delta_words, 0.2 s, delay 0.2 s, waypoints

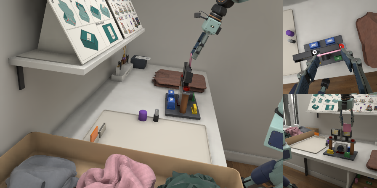R 292 250 1194, -34 94 4, 10 0 99, 65. Base. Camera 530, 3 38 92, 100 -9 0

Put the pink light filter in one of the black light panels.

R down 10 tipaway 0 close 5 B500500500
